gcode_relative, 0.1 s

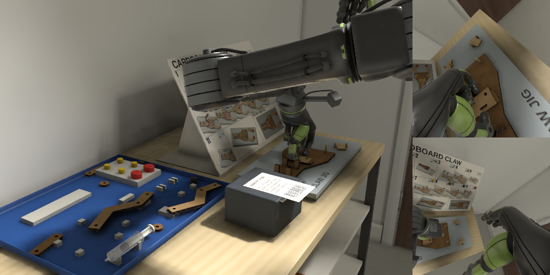R 422 62 361, 0 0 -100, 100 0 0, 96, tips 15 -12 123, 21 106 124, 4 106 125, -13 107 122, -28 104 102. L 461 155 29, -8 14 -99, -63 76 16, 23, tips 17 -20 106, 17 -73 107, 6 -44 74, -10 -40 66, -21 -39 59. Base. Camera -465 675 450, 90 -28 -33, -29 -96 0

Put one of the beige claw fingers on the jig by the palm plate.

T2 G91 G1 X-0.3 Y0.1 Z3.2 A0.0 B0.0 C0.0 S23.7
